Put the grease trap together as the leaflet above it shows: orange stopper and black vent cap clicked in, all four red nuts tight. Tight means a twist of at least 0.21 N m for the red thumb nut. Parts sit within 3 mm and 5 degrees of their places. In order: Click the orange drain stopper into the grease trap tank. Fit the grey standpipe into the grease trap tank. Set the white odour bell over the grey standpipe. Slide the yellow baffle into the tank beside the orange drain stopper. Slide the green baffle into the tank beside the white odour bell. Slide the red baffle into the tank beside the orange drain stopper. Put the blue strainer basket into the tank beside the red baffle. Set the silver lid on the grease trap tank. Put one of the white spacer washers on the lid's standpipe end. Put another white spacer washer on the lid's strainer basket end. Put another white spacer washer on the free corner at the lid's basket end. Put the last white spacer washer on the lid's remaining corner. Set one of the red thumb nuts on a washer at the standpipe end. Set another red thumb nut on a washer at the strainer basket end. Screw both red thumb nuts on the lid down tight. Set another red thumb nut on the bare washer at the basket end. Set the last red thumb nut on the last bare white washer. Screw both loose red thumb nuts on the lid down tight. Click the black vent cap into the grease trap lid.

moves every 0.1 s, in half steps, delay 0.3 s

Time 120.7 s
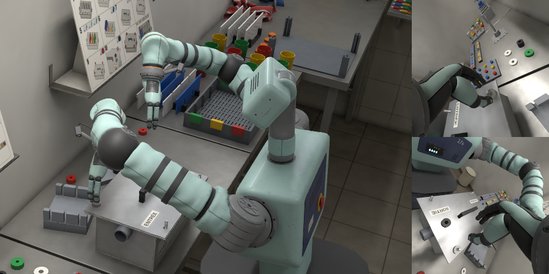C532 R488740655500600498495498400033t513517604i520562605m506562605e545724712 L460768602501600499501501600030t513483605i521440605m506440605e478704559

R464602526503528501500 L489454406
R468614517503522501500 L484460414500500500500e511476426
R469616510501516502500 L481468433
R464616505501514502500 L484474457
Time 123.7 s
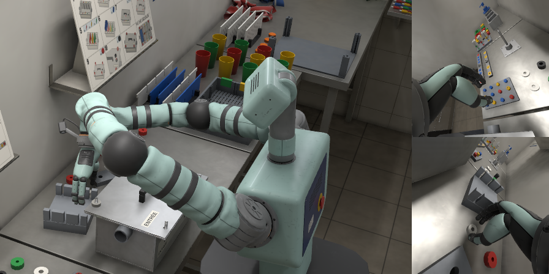C532 R446809660500600501456501410029t513518604i520561605m506560605e526757692 L454752576500600500502500600030t513482605i521440605m506440605e483691534

Rt500503500m500495500
R502498499t500504500i500496500m500495500
Rt500499500m500500499
Ri500496501m500501500
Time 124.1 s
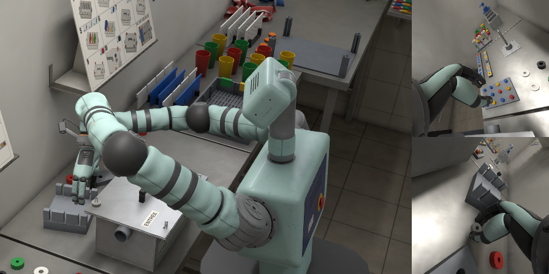C532 R447812660500600501456501410021t513522604i520557605m506555605e526758692 L454752576500600500502500600030t513482605i521440605m506440605e483691534

Ri500496501
Ri500495500
Ri500493500
Ri500493499
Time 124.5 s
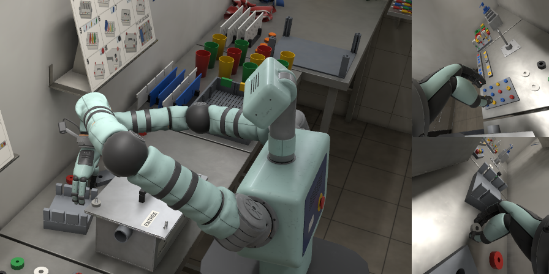C532 R446812660500600501456501410020t513521604i520553606m506555605e526758692 L454752576500600500502500600030t513482605i521440605m506440605e483691534

Rt500504499i500498499m500498499
Rt501510498i499497498m499495498
Rt502515497i499496498m499493498
Rt502515497i498494498m500494498
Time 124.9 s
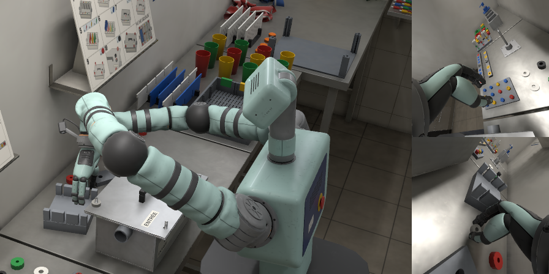C532 R446811660500600500456501410018t512520604i520548606m506555605e526758691 L454752576500600500502500600030t513482605i521440605m506440605e483691534

Ri498493498m500494498
R504494500i498492497
R506482499t501513496
R511462499t501511497i499493498
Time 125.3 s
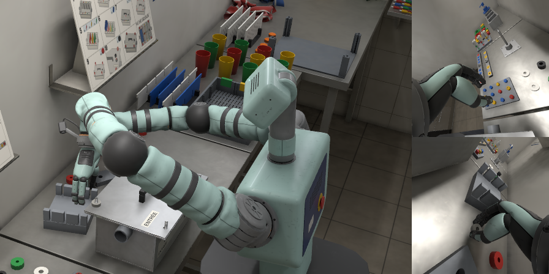C532 R447812660500600501456501410015t513523604i520549606m505553605e526758692 L454752576500600500502500600030t513482605i521440605m506440605e483691534

R530438498t501509497i499494498m500495498
R552420495t501510497
R565406491498498501500t501512497i499493498
R571398485t501513497m500494498
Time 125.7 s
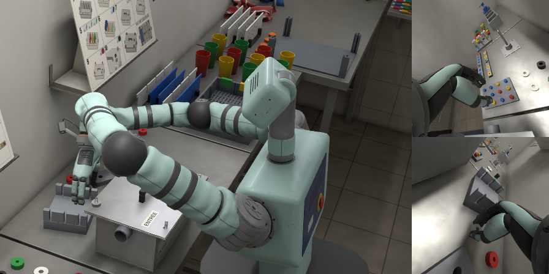C532 R449804660500600501456501410015t513523604i520549606m505553605e529755697 L454752576500600500502500600030t513482605i521440605m506440605e483691534

R575396479499496498500t501514496i499493497e537460539
R574396473499494498500e528460528
R573398466499492498500
R573400462499490498500t502513496m499493497
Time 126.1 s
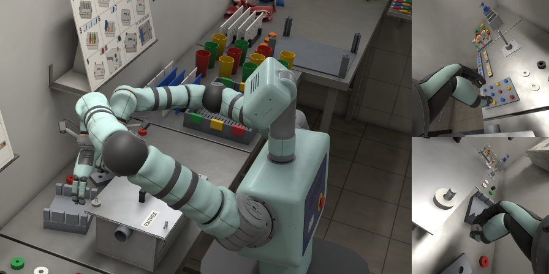C532 R464783657499600501457500410015t512523604i520548606m506553605e538746708 L454752576500600500502500600030t513482605i521440605m506440605e483691534

R571400454499490498500
R571402447499488498500
R570408440499482498500
R570414431499478498500
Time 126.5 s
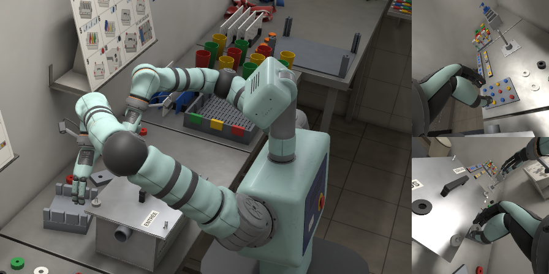C532 R480761649499600501463500407014t512523604i520548605m505553605e543736712 L454752576500600499502501600030t513482605i521440605m506440605e483691534

R566422420499474498500
R563432410499466498500
R560448399499458498500
R554470388499450498500
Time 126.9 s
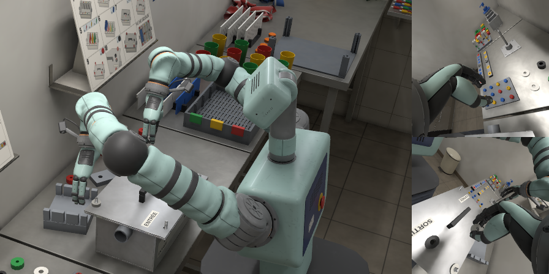C532 R495743634499600501478501402014t512523604i520548605m505553605e540726709 L454752576500600499502501600030t513482605i521440605m506440605e483691534

R542500387499442498500
R531528391499436498500
R518556400499434498500
R509574414500434500500
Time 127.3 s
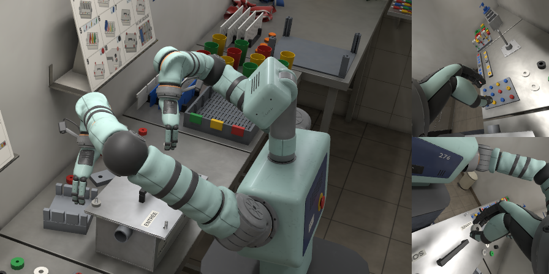C532 R505736614499600501509501400014t512523604i520548605m505553605e530721699 L454752576500600499502501600030t513482605i521440605m506440605e483691534

R501586429498440501500
R498588445498448501500
R498568467498462501500
R499544485498478501500
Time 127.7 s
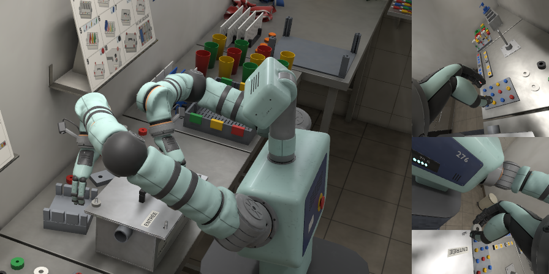C532 R508750593500600501556501417014t512523604i520548605m505553605e516725678 L454752576500600500502500600030t513482605i521440605m506440605e483691534

R500522496499490503500
R502506499t502511497i498494498m500494497
R503500501t502509498i499495499m500495498
R503498501500500500500
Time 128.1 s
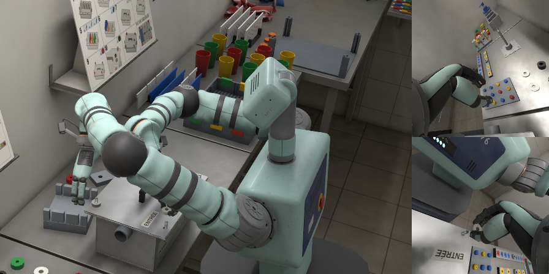C532 R506765586500600501575501434014t512523604i520548605m505553605e512732666 L454752576500600500502500600030t513482605i521440605m506440605e483691534

R503498501
hold
hold
hold
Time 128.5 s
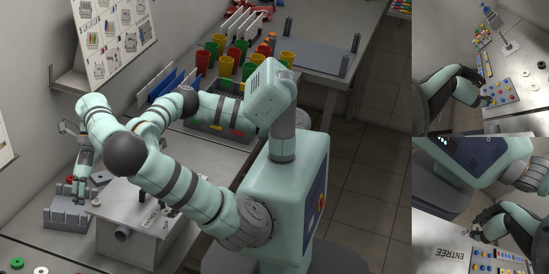C532 R506765586499600501576501435015t513523604i521548606m505552605e512732665 L454752576500600500502500600030t513482605i521440605m506440605e483691534

hold
hold
R504498503
hold
R502498504
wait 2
R505508502502500499500
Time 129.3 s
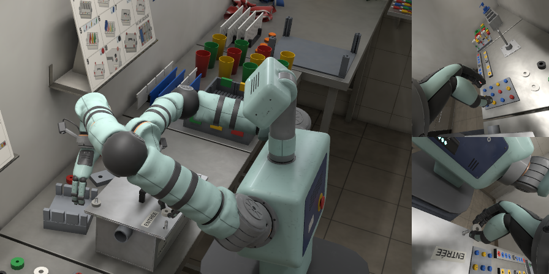C532 R506765586499600501576501434015t513523604i521548606m505552605e512732666 L454752576500600500502500600030t513482605i521440605m506440605e483691534

R507518501503500496500
R505520502
R505518502
R504514500
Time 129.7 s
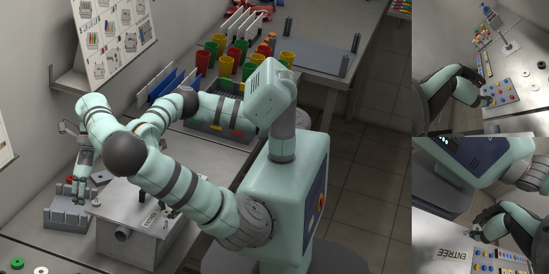C532 R507768586501600502576500434015t513523604i521548606m505552605e512733666 L454752576500600500502500600030t513482605i521440605m506440605e483691534

R503512501500500500500
hold
R503500501
hold
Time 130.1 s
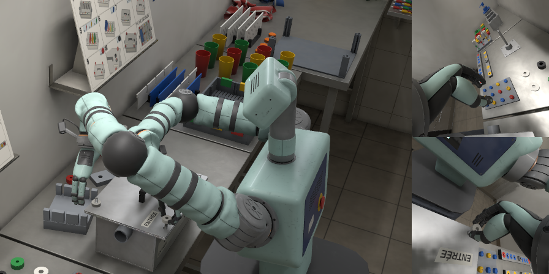C532 R507772586501600502576500434015t513523604i521548606m505552605e512735666 L454752576500600500502500600030t513482605i521440605m506440605e483691534

hold
R503508501
R503520501t500508498i499496498m500497499
R503520501t500503500i500499500m500499500
R503514501t500499500i500501500m500501500
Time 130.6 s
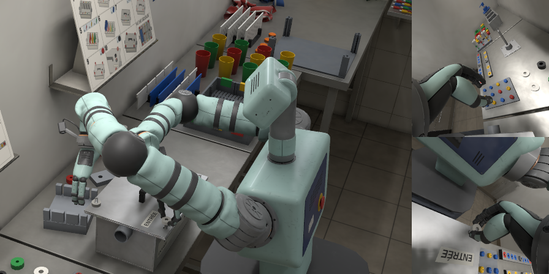C532 R507772586501600502576500434015t513523604i521548606m505552605e512736666 L454752576500600500502500600030t513482605i521440605m506440605e483691534

R503506501t500499500i500501500m500501500
Rt500498500i500502500m500502500
Rt500498500i500503500m500502500
Rt500495500i500507500m500506500
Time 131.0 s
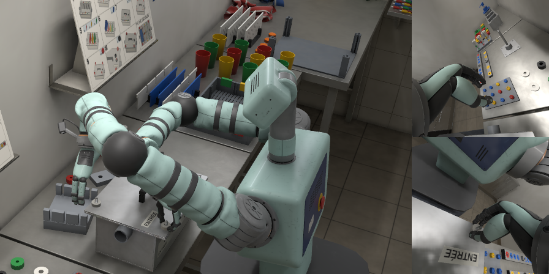C532 R507777586501600502576500434017t513521605i521549606m505553605e512738666 L454752576500600500502500600030t513482605i521440605m506440605e483691534

Ri499510500
Rt500498500
Rt500501500m500502500
hold
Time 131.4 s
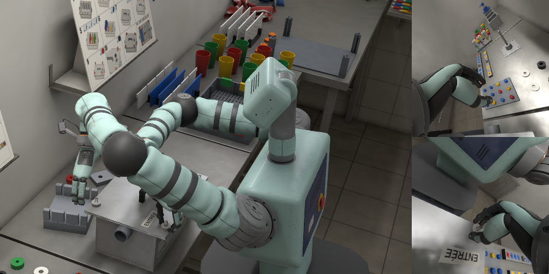C532 R507777586501600502576500434022t513519605i521553606m506556605e512738666 L454752576500600500502500600030t513482605i521440605m506440605e483691534

R505484502t500501500i500500499
R505468502e499490498
R503462501e498486496
R503464501e498482496
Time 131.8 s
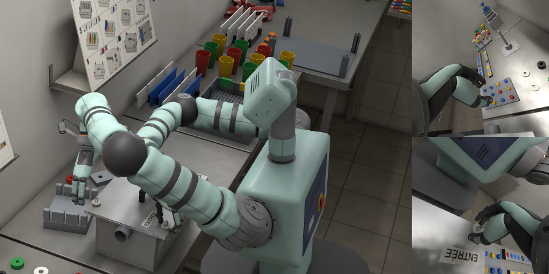C532 R507776586501600502576500434030t513518605i520561606m506560605e512738666 L454752576500600500502500600030t513482605i521440605m506440605e483691534

R503474501e500488500
R503488501
hold
hold
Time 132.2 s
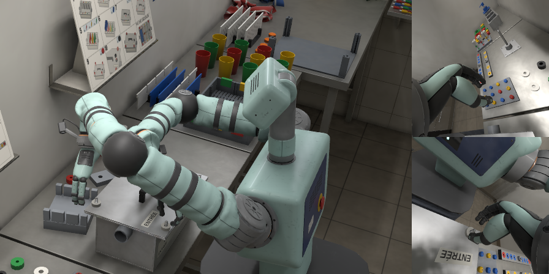C532 R507770586501600502576500435030t513518605i520560605m506560605e512735666 L454752576500600500502500600030t513482605i521440605m506440605e483692534

B500498500
B500488500
B500474500
R507496512 B500460500
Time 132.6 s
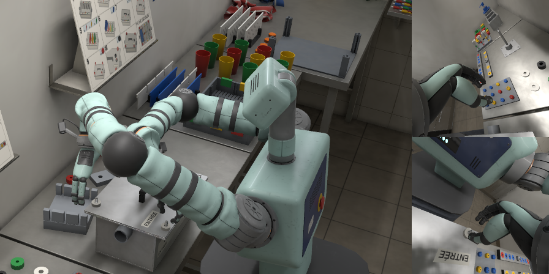C532 R507769586501600502576500434030t513518605i520560605m506560605e512734666 L454752576500600500502500600030t513482605i521440605m506440605e483692534

B500452500
B500451500
B501457500
B501470500
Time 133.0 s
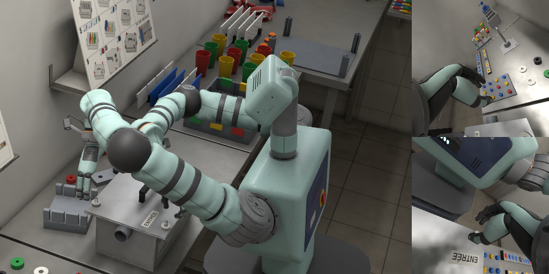C532 R512769598502600502576500434030t513518605i520560605m506560605e518735682 L459752588500600500502500600030t513482605i521440605m506440605e489691551

B500486500
hold
hold
hold
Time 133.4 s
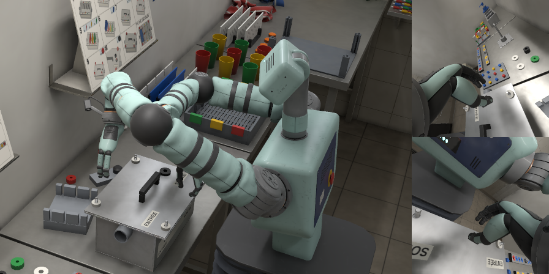C532 R518768616501600501575500434030t513518605i520560605m506560605e522734693 L465751606500600499502501600030t513482605i521440605m506440605e493692562

R505496509
hold
R504496507500500500500
hold
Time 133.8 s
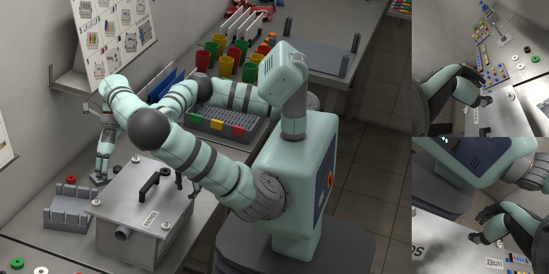C532 R517769613502600502576500435030t513518605i520560605m506560605e522734693 L464752602500600500502500600030t513482605i521440605m506440605e493692562

hold
R503498496
R503496501t500499500i500502500m500502500
R498492517500492500500 L499490494
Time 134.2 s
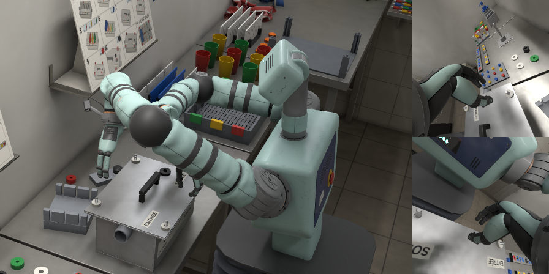C532 R518768615502600502576500434030t513518605i520560605m506560605e522734693 L465752604500600499502501600030t513482605i521440605m506440605e493692562

R494486535500482500500 L493484479
R484488560500468500500t500499500 L484488452
R476492587500454500500 L474494430
R471498603500442500500 L471500423
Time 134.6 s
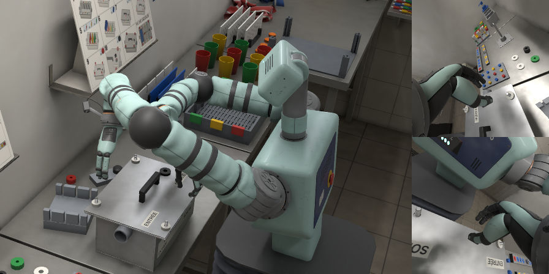C532 R517768617502600502578500438032t513517605i520562605m506562605e522732695 L464751602500600500502500600030t513482605i521440605m506440605e494691560

R469502613500436500500 L473504426
R469506618500436500500 L483504446
R470512620501434502500 L490500469
R470514620501434502500 L498498488
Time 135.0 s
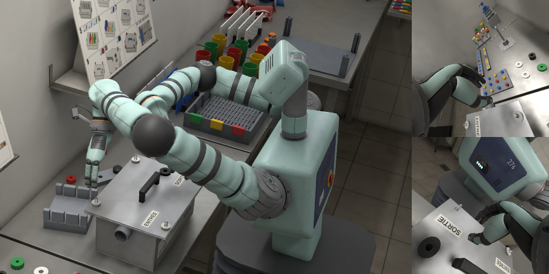C532 R512767633501600502594500465033t513517605i520562605m506562605e525726700 L458751589501600500502500600030t513482605i521440605m506440605e496691551

R469516621503434501500 L503498496
R466520620503434501500
R465524618503436501500
R464526616503436501500
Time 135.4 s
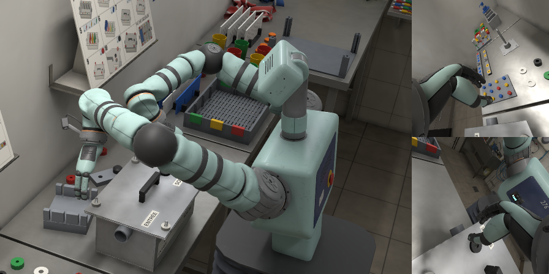C532 R504770659500600500599500514033t513517605i520562605m506562605e529714705 L455752581500600500502500600030t513482605i521440605m506440605e497692546

R464526616501436502500
R462528617501436502500
R460532616503438501500
R458534613503440501500
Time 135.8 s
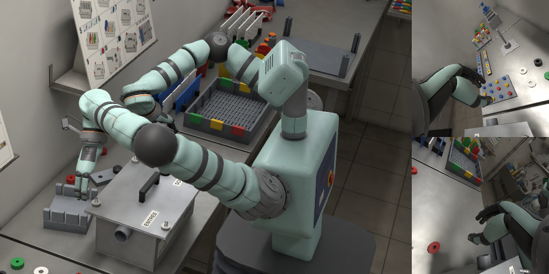C532 R495776688500600500577500564033t513517605i520562605m506562605e535706710 L455752580500600500502500600030t513482605i521440605m506440605e497692546

R457534611501440502500
R456536609501442502500
R453540608501444502500
R450540608501444502500
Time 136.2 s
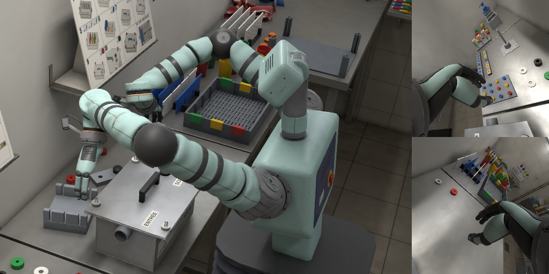C532 R485784713500600499541500591033t513517605i520562605m506562605e539709718 L455752581500600500502500600030t513482605i521440605m506440605e497692546

R449542606501446502500
R448544599501450502500
R448542591502456504500
R459536569502466504500
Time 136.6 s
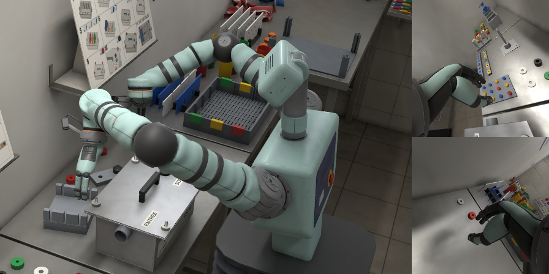C532 R476792734501600499504501600033t513517605i520562605m506562605e541715725 L455752581500600500502500600030t513482605i521440605m506440605e497692546

R473528544502478504500
R486514521502488504500
R497504506
hold
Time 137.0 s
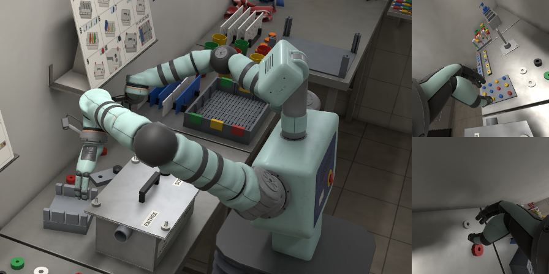C532 R464802754502600499471501596033t513517605i520562605m506562605e540730728 L455752581500600500502500600030t513482605i521440605m506440605e497692545

hold
hold
hold
hold
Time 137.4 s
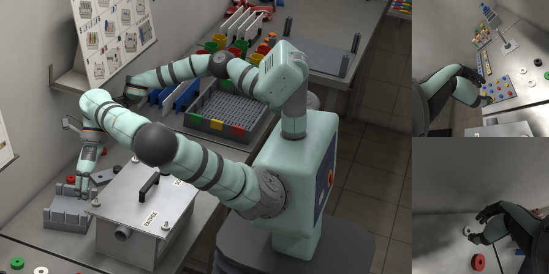C532 R463804756501600500468500595033t513517605i520562605m506562605e540731728 L455752581500600500502500600030t513482605i521440605m506440605e497692545

hold
R503496496
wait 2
R504514498
R504530498t500503500i500498500m500497500
R503532501t500505500i500496500m500495500
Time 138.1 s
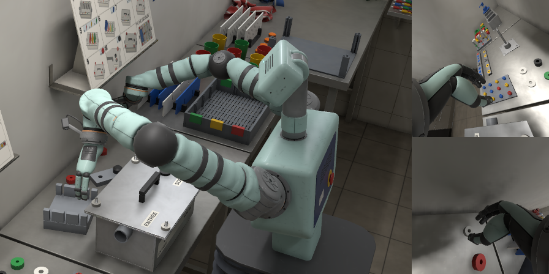C532 R463804756500600500468500595033t513517605i520562605m506562605e540731728 L455752581500600500502500600030t513482605i521440605m506440605e497692546

R503528501t500505500m500495500
R504514498t500505500i500496500m500495500
Rt500504500i500496500m500495500
Rt500504500i500496500m500495500
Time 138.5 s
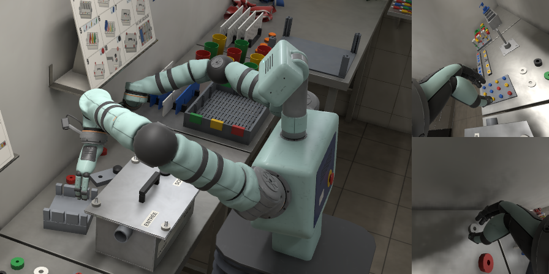C532 R463810756500600500468500595027t513520605i520560605m506559605e539734728 L455752581500600500502500600030t513482605i521440605m506440605e497692546

Rt500504500i500496500m500495500
Rt500499500i500496501m500500499
Ri500496500m500501499
Ri500495500
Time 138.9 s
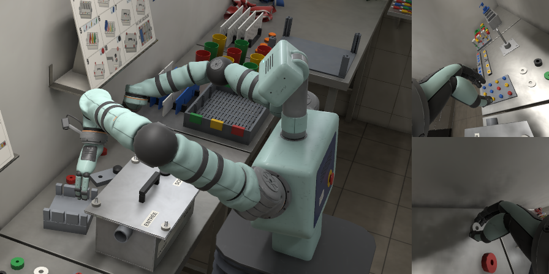C532 R463811756500600500468500595019t513523605i520555605m506555606e539736727 L455752581500600500502500600030t513482605i521440605m506440605e497692546

Rt500502500i500497500
R504496498t500508498i500497499m500497499
R504484495t501513497i499496498m499495499
R508470489t501514496i499495497m499494498
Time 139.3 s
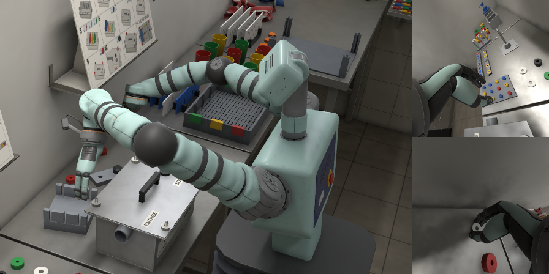C532 R463812756500600500468500595019t513522605i520551606m506555605e539736727 L455752581500600500502500600030t513482605i521440605m506440605e497692546

R521462466498504501500t501510498i499495499m500496499
R535458441498508501500i499496499
R547454417500510500500t501510497i499496499m500494498
R554452401500512500500t501511497m500492497
